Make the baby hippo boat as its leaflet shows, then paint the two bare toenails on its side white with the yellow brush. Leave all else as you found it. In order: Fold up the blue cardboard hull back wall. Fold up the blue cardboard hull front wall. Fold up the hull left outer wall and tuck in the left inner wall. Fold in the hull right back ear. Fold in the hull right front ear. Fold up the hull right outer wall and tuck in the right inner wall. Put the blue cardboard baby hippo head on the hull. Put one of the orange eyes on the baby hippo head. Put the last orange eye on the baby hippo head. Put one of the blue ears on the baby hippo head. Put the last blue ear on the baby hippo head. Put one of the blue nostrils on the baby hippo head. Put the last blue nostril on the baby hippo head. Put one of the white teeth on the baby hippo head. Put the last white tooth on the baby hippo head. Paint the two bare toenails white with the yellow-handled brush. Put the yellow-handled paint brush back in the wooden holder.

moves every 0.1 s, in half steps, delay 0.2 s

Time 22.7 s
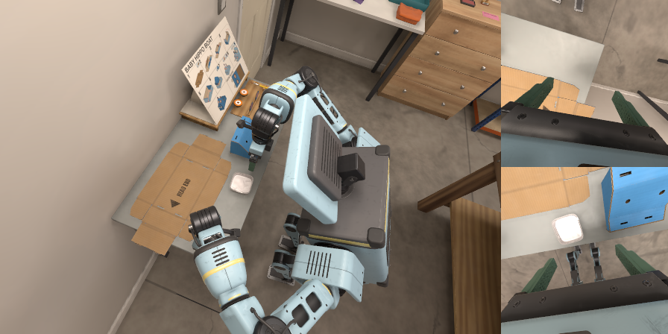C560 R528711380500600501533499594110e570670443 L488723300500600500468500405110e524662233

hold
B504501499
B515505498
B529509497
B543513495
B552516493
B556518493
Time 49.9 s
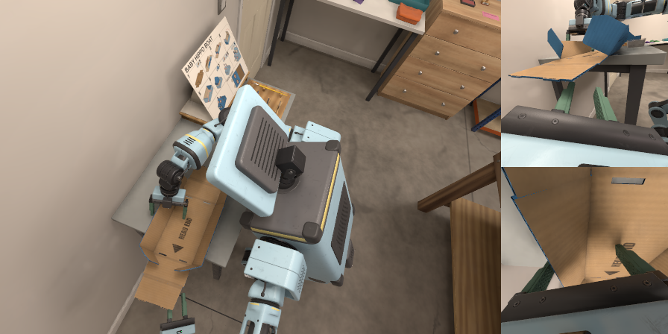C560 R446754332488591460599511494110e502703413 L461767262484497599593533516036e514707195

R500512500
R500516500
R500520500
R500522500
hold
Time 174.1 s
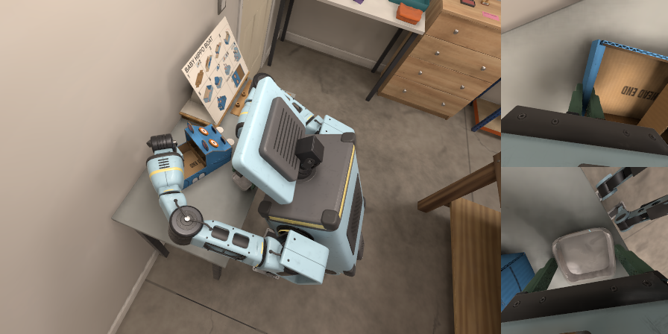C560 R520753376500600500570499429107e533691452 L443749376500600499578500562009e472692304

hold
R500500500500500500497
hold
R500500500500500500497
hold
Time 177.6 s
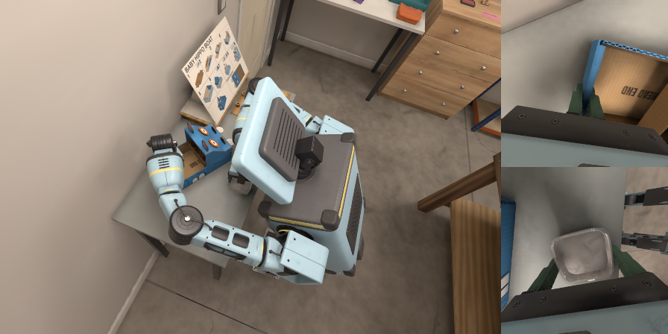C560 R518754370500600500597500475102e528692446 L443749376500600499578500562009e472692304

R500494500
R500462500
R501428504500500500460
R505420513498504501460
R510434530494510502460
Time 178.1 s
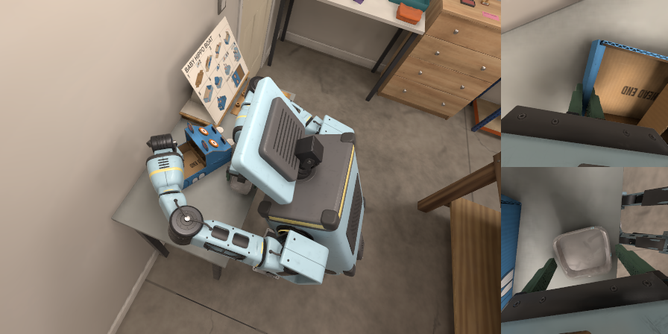C560 R518746370500600500597500475103e530688446 L443749376500600499578500562009e472692304

R520464571489524505460e571490583
R530490608483536506460e612516620
R536502623482540509464e638540626
R535504621482540511500e646574609
R535506621482540511500
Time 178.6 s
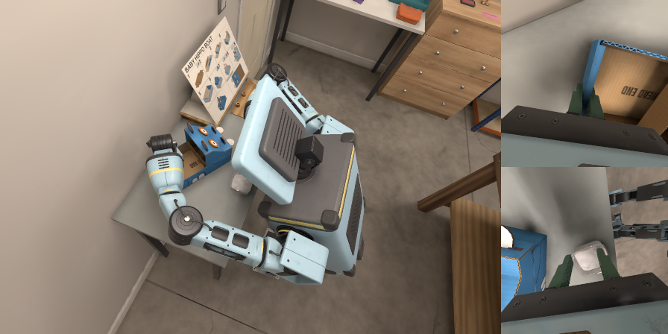C560 R524737391493599489588500452031e553689470 L443749376500600499578500562009e472692304

R534506623485542512500e679590567
R532504622485540512500e681580538
R531506618487538512500e685542512
R530504610489536513500e687494489
R532504601493534514500
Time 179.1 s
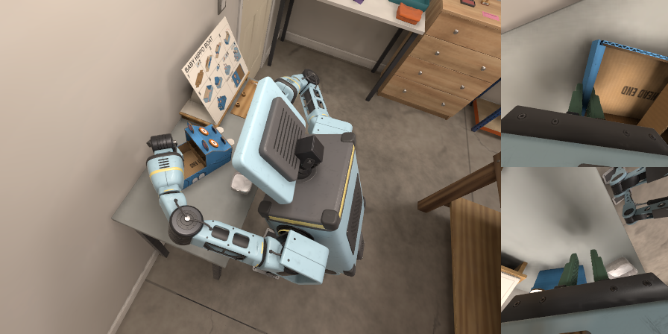C560 R532738420478595479567499426024e591707485 L443749376500600499578500562009e472692304

R532502601493534514500
R532502609492538517500
R533504620493540520500
R535504627493542522500e608460423
R538502633495544522500
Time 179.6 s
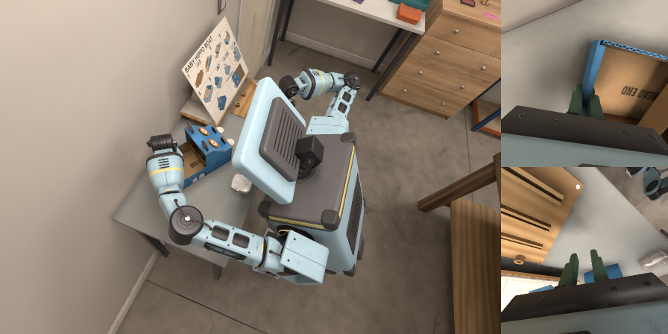C560 R541739449458589482538500408024e637697475 L443749376500600499578500562009e472692304

R539502635497546521500
R539504635498546523500
R539504635500546525500e533510467
R539504636502546524500e523514478
R539504636504546524500e515512486
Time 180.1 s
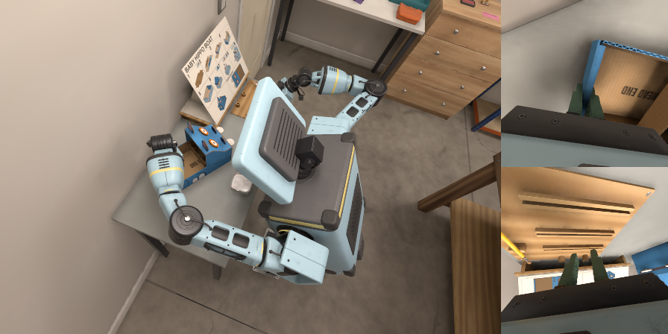C560 R553740489434575504493500400024e659691456 L443749375500600499578500562009e472692304

R538504631506544521500e503508497
R524502585504530514500e502504499
R508500531
hold
hold
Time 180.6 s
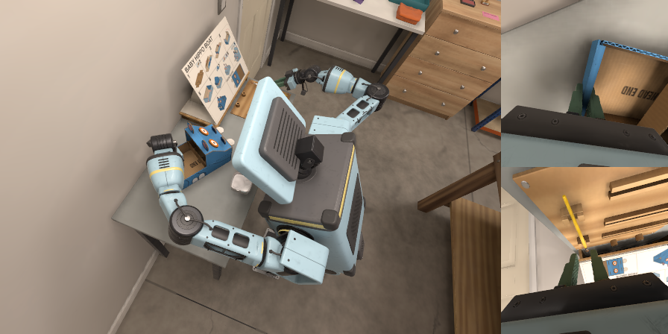C560 R561741515429565527464499407024e661693455 L443749376500600499578500562009e472692304

hold
hold
R498500499
hold
R498500499
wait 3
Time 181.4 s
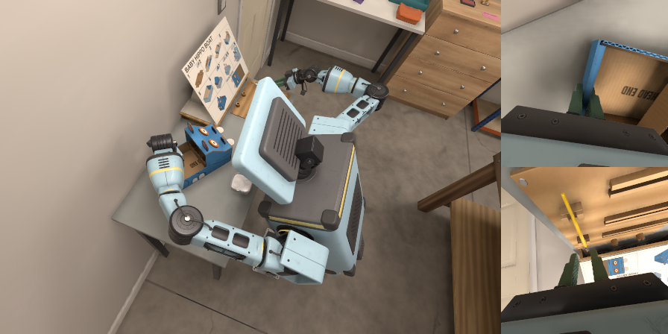C560 R560741514429565527464500407024e661693455 L443749376500600499578500562009e472692304

R491520504 L484498486505508495500
R481540507 L469496469508518490500
R475548507 L463498460511522487500
R475544508 L467498459509522487500
R474538511 L470498456506524490500
R474530511500500500476 L475498453503528495500
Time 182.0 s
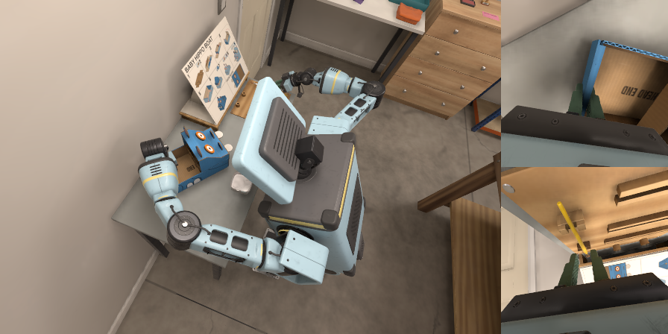C560 R557748515429565527464500407024e658693459 L438748370506600503585493553009e470694300

R483518506 L480500447501530498500
R494506502 L488498447499530498500
R494504500500500500500 L496500445499530498500
L502500446499528498500
L508500444499528498500
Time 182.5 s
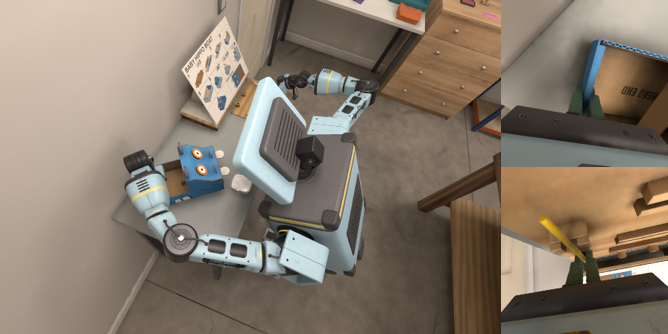C560 R553754517429564527464500407007e653694463 L432748357511599503595489528009e469695291

R493500498 L513500447499526498500
R493476498e503504497 L519502447499524498500
R494448493500498500500 L521504453499522498500
R497436474499488496500 L515502469499514496500
R501440448497476488500
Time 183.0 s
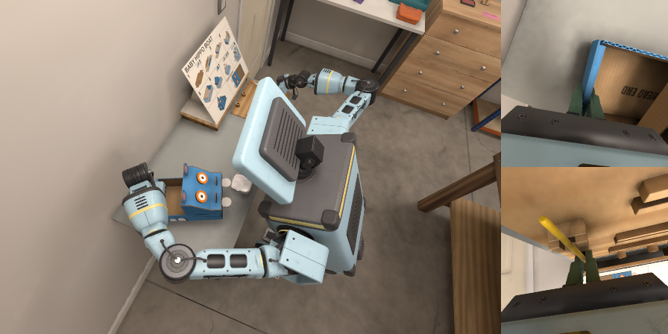C560 R552752517429565527464500407007e653694463 L435749342511599500599489503009e469695276

R498450414497460482500 L502500500500500498500
R497460385496446476500e505504497
R491464370497440474500e490508511
R487466369501440471500
R479472371503442472500
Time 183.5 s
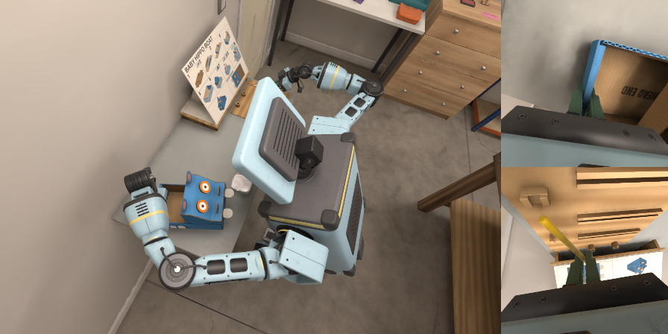C560 R551736496434575503496500400007e656694461 L437749338511599499599489496009e470696272

R476476374506444474500
R472480375508446475500e426522558
R468482378509446477500
R465484379511448481500
R463488381512452482500
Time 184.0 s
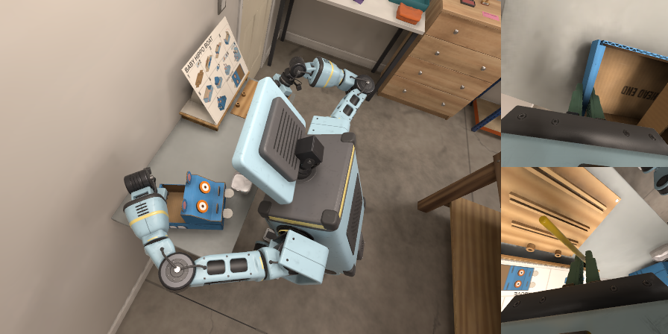C560 R545729463459589479547501411007e639697474 L437749338511599499599489496009e470696272

R462490386512456484500
R463492388513458486500e319532534
R462496386515458488500e313510511
R462496384515458488500
R464498383516458490500e316488467
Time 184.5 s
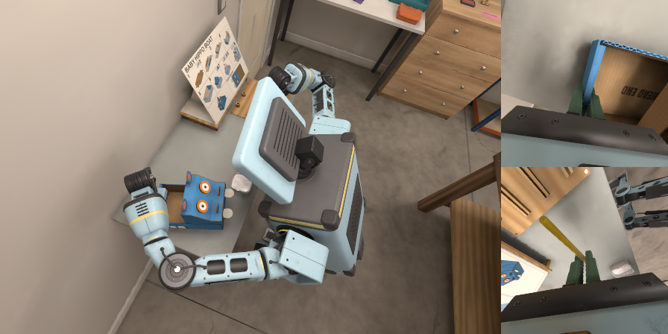C560 R536726434481596478577500436007e605706485 L437749338511599499599489496009e470696272

R464498383515460494500e336464447
R463500381515462494500e357438436
R467500387515464494500e375434423 L502498499e500498500
R479500427510476497500e424458445 Le501496498
R493502473502490499500e474488478
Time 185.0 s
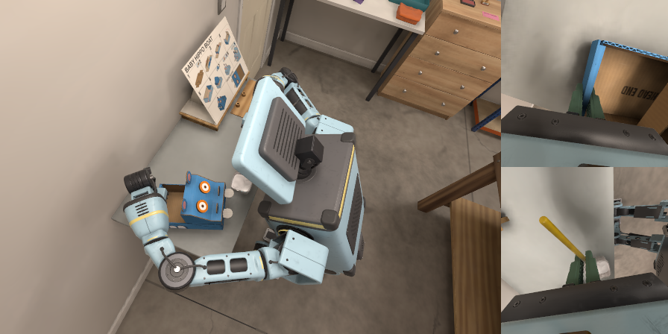C560 R526726403497599489595500469007e558698474 L437749338511599499599489496009e470695272

hold
hold
hold
hold
R497522488
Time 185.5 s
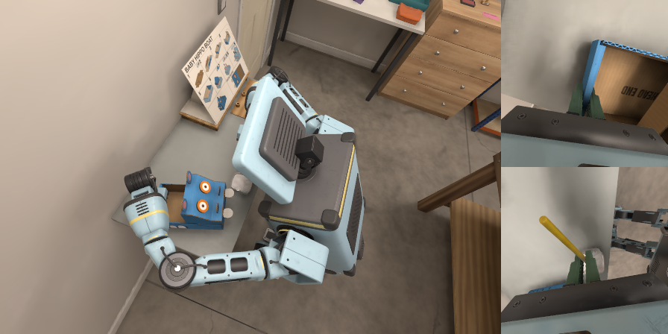C560 R523726394499600494598500480007e548693467 L437749338511599499599489496009e470695272

R496542478
R495550474
R493544475
R495536481
R498528484
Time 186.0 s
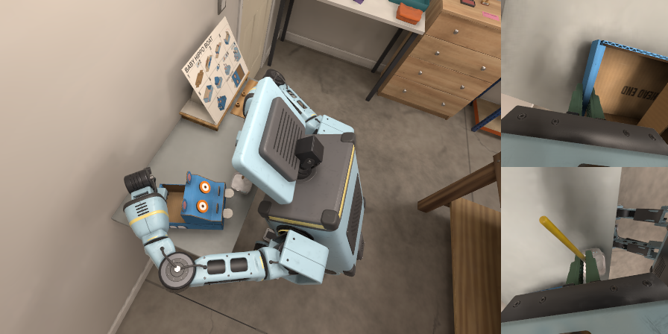C560 R522734389499600494598500480007e543698464 L437749338511599499599489496009e470695272

R500516492
R500504500
R503482510
R505464517
R504454522e520470515
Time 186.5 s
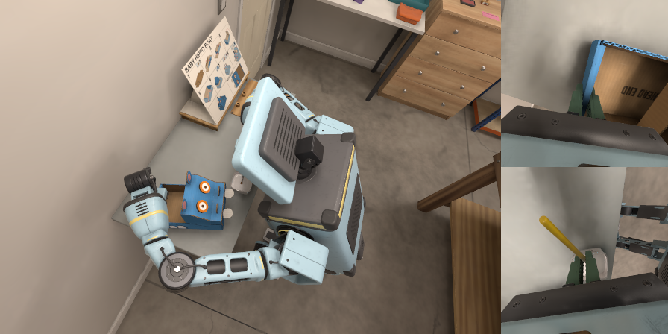C560 R521739387499600493598500480007e542700463 L437749338511599499599489496009e470695272

R502456522
R492462518498500499500
R476470512494498500500
R452482504488496501500
R429494498484494500500
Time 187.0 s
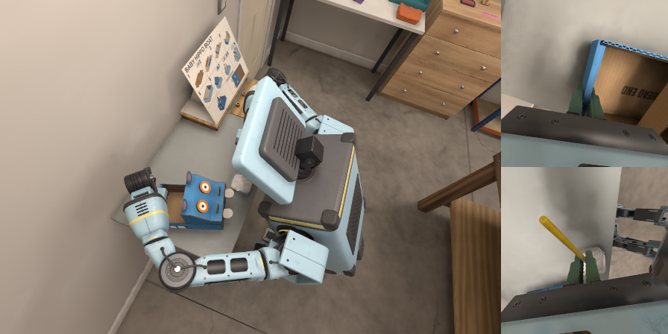C560 R521728392499600492598499480007e547694467 L437749338511599499599489496009e470695272

R418502494481494499500
R416506493480496501500
R417510492480496501500
R419512492482494501500
R419516492482494501500e476520477
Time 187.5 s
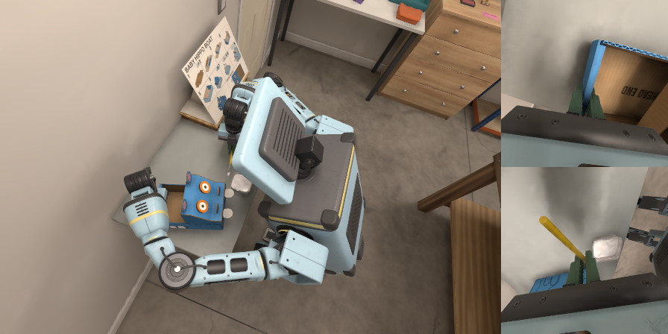C560 R503727392500597478599496485007e543700464 L437749338511599499599489496009e470695272

R419520490481496499500
R421522489481496499500
R421524489482494501500
R423524489482494501500
R423528489481496499500
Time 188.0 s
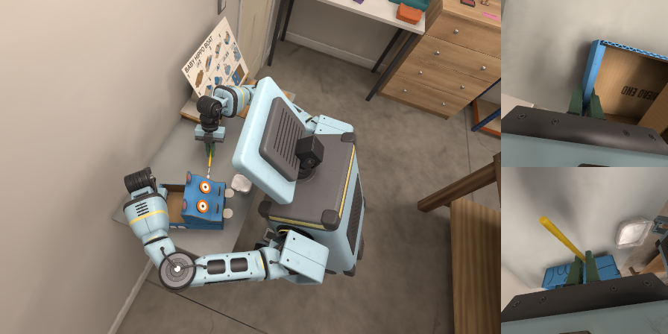C560 R482732390503592461599492491007e536706457 L437749338511599499599489496009e470695272

R425530488483496498500
R429530487485496500500
R456518491490498501500
R484506496
hold
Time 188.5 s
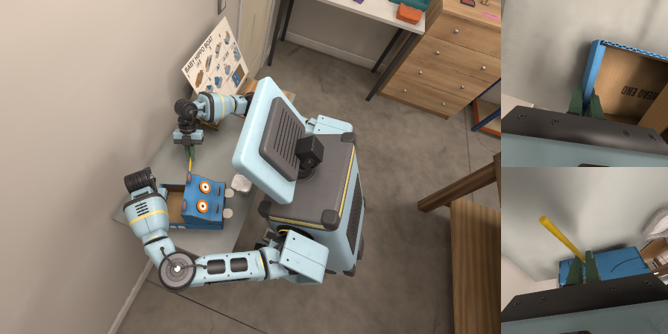C560 R461739387507584447599490497007e526711444 L437749338511599499599489496009e470695272

hold
hold
hold
R502500499
R505502497502500499500
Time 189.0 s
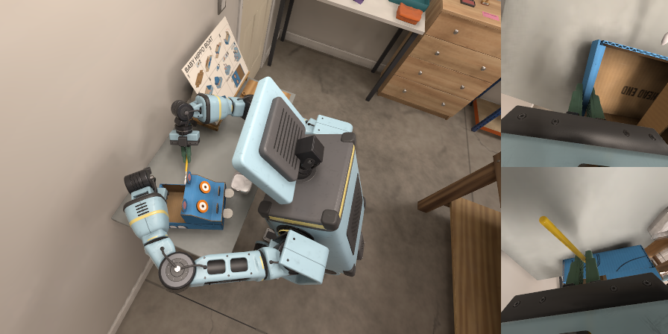C560 R459740386507583445599490497007e526712443 L437749338511599499599489496009e470695272

R507502494504502499500
R506502492
R507502494502502499500
R507504494504502499500
R509504494
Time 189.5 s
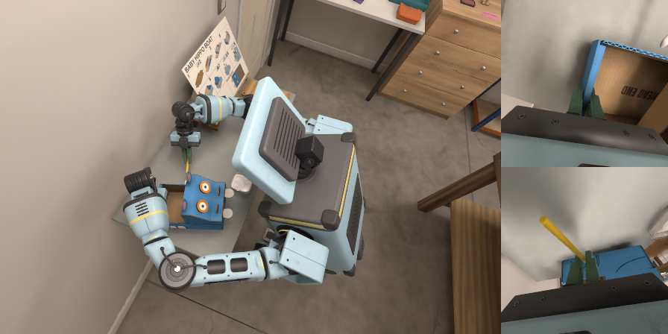C560 R460740385507584447599490496007e526712443 L437749338511599499599489496009e470695272

R508502492504500501500
R506502492
R504500491502502499500
R502502491
R499500490
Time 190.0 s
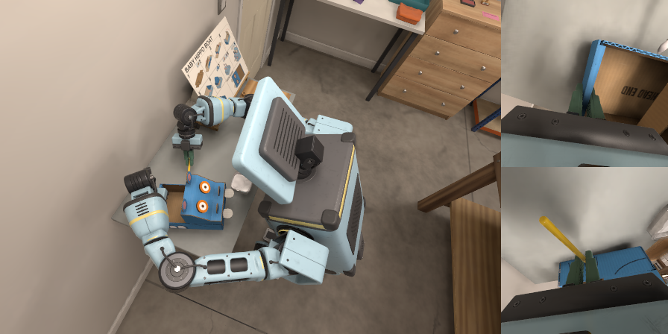C560 R462741383506586450599490495007e526712444 L437749338511599499599489496009e470695272

R499500490
R501500502
hold
hold
hold
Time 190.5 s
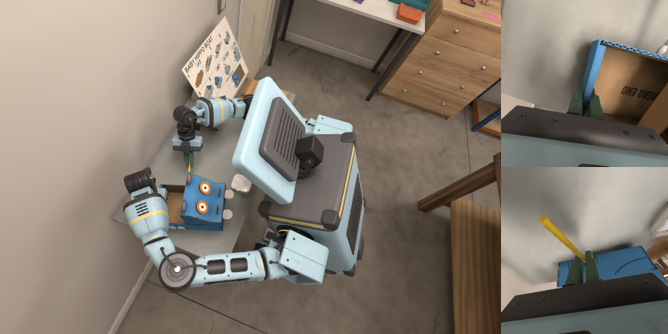C560 R462741382506586450599490494007e526712443 L437749338511599499599489496009e470695272

hold
hold
R514502496
R521506494501498502500
R497510497
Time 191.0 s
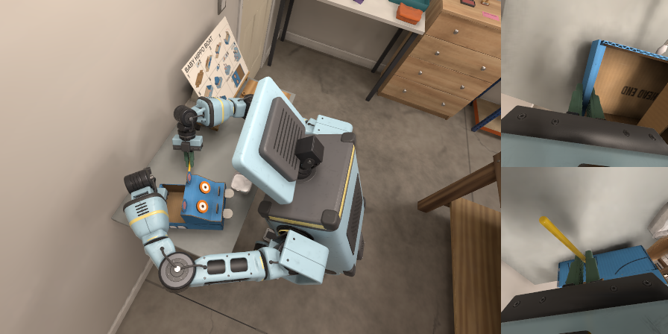C560 R463741382506586450599490494007e526712444 L437749338511599499599489496009e470695272

R471514499
R493510498
R526506497
R510508499
R477512500
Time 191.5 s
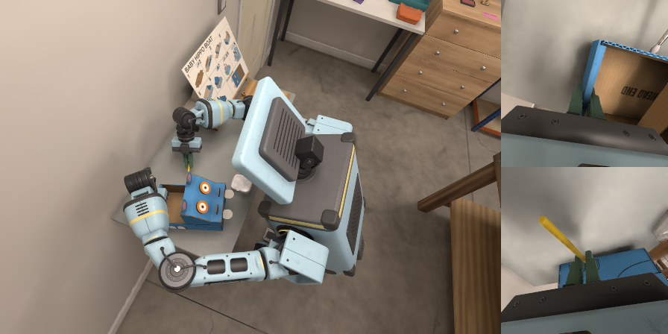C560 R462744382506587450599490495007e526713443 L437749338511599499599489496009e470695272

R491510498
R524508496
R510508499
R478510502
R491508498
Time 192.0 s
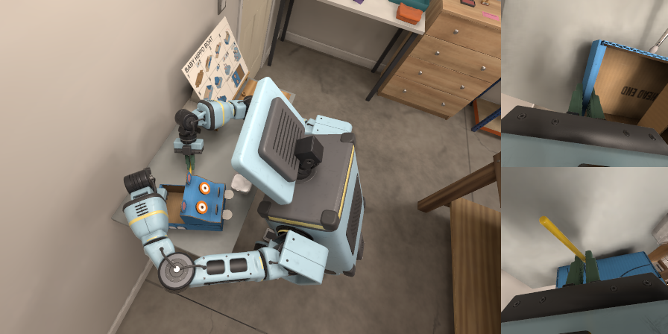C560 R464746381506586450599491495007e527715445 L437749338511599499599489496009e470695272

R522500496
R508494500
R478494502
R491492498
R522488496
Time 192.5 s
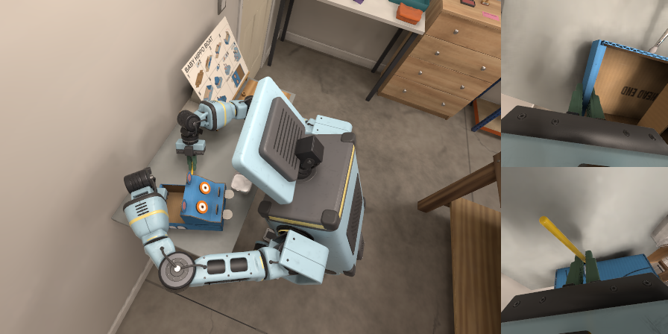C560 R464747382505587450599491495007e527716445 L437749338511599499599489496009e470695272

R506486500
R476490502
R491492498
R528490497
R533490500
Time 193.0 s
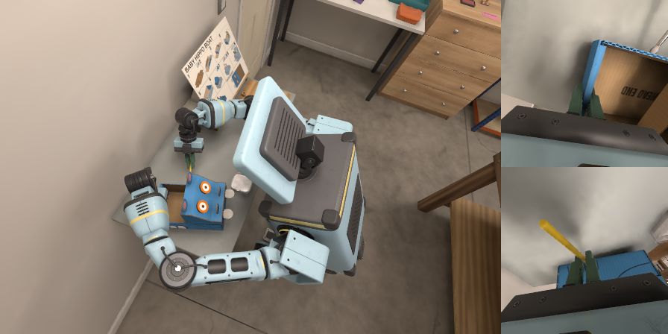C560 R462744382506586450599490495007e526714443 L437749338511599499599489496009e470695272

hold
hold
hold
hold
hold
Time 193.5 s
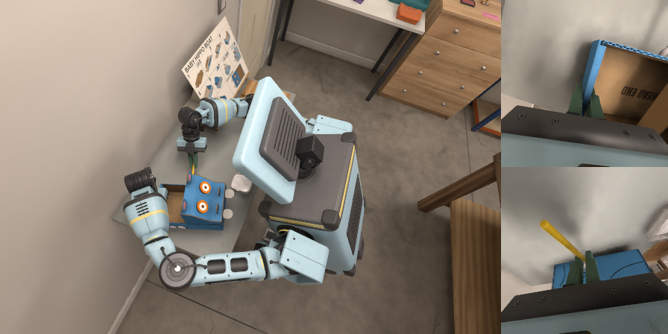C560 R466743382505586450599491495007e528714446 L437749338511599499599489496009e470695272

R502500500
hold
hold
R477496500
R461492500
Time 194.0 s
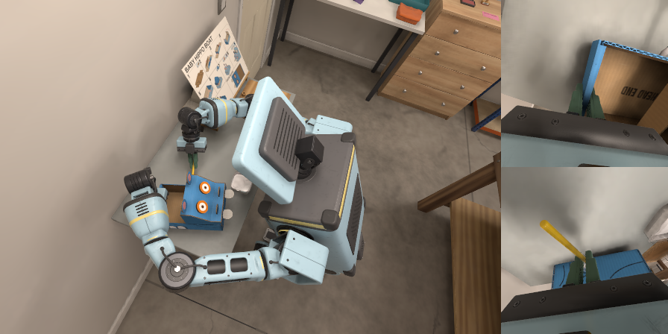C560 R466743381506586450599491495007e528714446 L437749338511599499599489496009e470695272

R485486498
R522486496
R529492499
R515502500
R499500498
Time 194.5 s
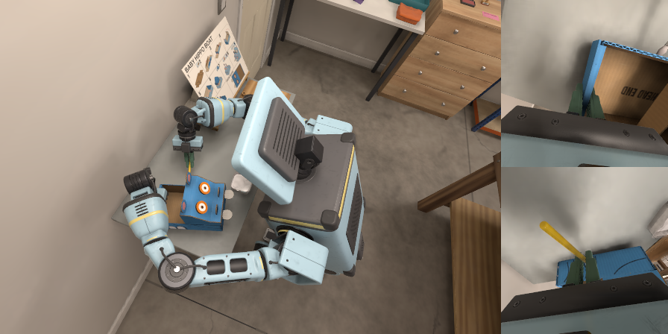C560 R464740381505587450599491495007e526712444 L437749338511599499599489496009e470695272

R491492498
R487488499
R485494500
R484500500
R482506501
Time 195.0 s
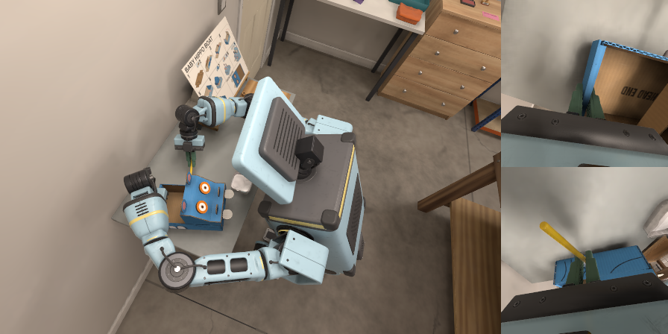C560 R464739381506587450599490495007e526712444 L437749338511599499599489496009e470695272

R485512500
R489514499
R498504499
R504494499
R508490500
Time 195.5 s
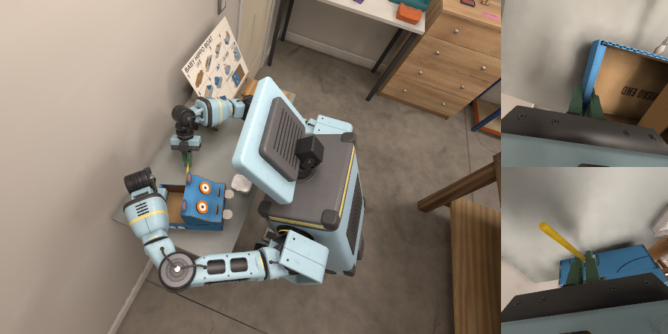C560 R461741382506586450599490495007e525712442 L437749338511599499599489496009e470695272

R510490499
R512492499
R514496498
R516502498
R515508500
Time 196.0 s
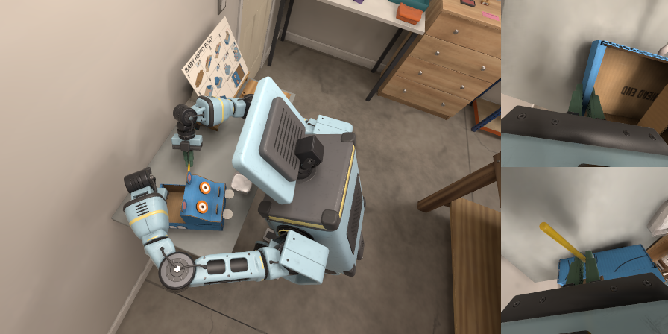C560 R463739381505587450599491495007e526711444 L437749338511599499599489496009e470695272

R506508507
R493506512
R480506511
R472508505
R469510502
